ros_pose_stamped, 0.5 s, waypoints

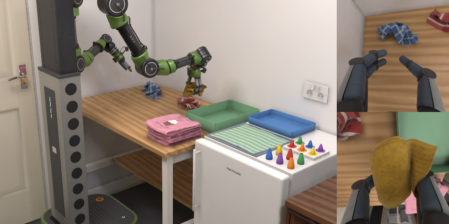R 593 -237 167, -1 0 -100, 1 -100 -1, 18, tips 0 -19 146, 12 17 147, -12 17 146. L 519 319 207, 64 6 -77, -11 -98 -17, 27, tips 0 23 146, 12 -21 146, -12 -21 146. Base. Camera -1149 -2206 956, 59 74 -33, 78 -62 0
right_pose: {position: {x: 0.5932, y: -0.2371, z: 0.1671}, orientation: {x: -1.000, y: -0.004, z: 0.004, w: 0.002}}
right_gripper: {position: 0.0184}
right_thumb: {thumb_x: 0.0000, thumb_y: -0.0188, thumb_z: 0.1459}
right_index: {index_x: 0.0115, index_y: 0.0167, index_z: 0.1468}
right_middle: {middle_x: -0.0115, middle_y: 0.0167, middle_z: 0.1465}
left_pose: {position: {x: 0.5185, y: 0.3188, z: 0.2066}, orientation: {x: -0.937, y: 0.082, z: -0.336, w: 0.060}}
left_gripper: {position: 0.0266}
left_thumb: {thumb_x: 0.0000, thumb_y: 0.0226, thumb_z: 0.1458}
left_index: {index_x: 0.0115, index_y: -0.0209, index_z: 0.1464}
left_middle: {middle_x: -0.0115, middle_y: -0.0211, middle_z: 0.1464}
base: {forward: 0.0000, left: 0.0000, turn_left: 0.000}

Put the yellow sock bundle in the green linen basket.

right_pose: {position: {x: 0.6357, y: -0.3363, z: 0.1637}, orientation: {x: -1.000, y: 0.001, z: 0.001, w: 0.000}}
right_gripper: {position: 0.0160}
right_thumb: {thumb_x: 0.0000, thumb_y: -0.0170, thumb_z: 0.1452}
right_index: {index_x: 0.0115, index_y: 0.0154, index_z: 0.1463}
right_middle: {middle_x: -0.0115, middle_y: 0.0154, middle_z: 0.1460}
left_pose: {position: {x: 0.5187, y: 0.3183, z: 0.2067}, orientation: {x: -0.937, y: 0.081, z: -0.335, w: 0.060}}
left_gripper: {position: 0.0268}
left_index: {index_x: 0.0115, index_y: -0.0211, index_z: 0.1463}
left_middle: {middle_x: -0.0115, middle_y: -0.0211, middle_z: 0.1462}
base: {forward: 0.0001, left: 0.0000, turn_left: 0.000}
